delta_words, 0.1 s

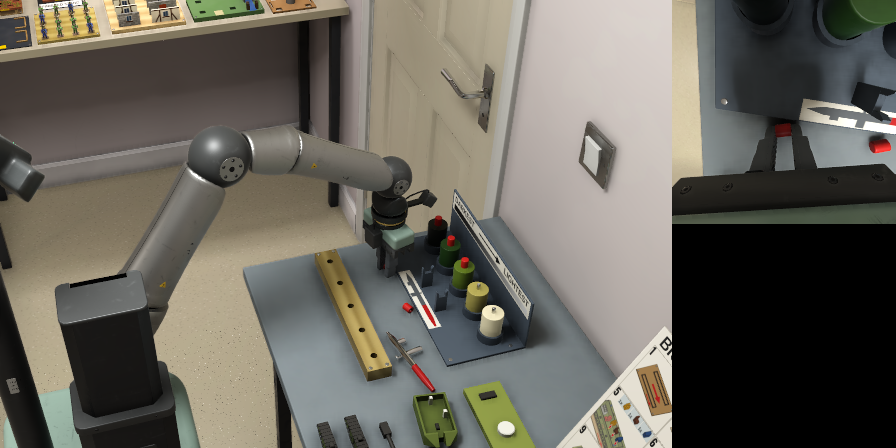R 110 1227 1360, 0 100 0, 53 0 -85, 17. Base. Camera 1241, 1 63 77, 100 -1 0

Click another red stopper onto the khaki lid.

R right 0 close 6 B500500500
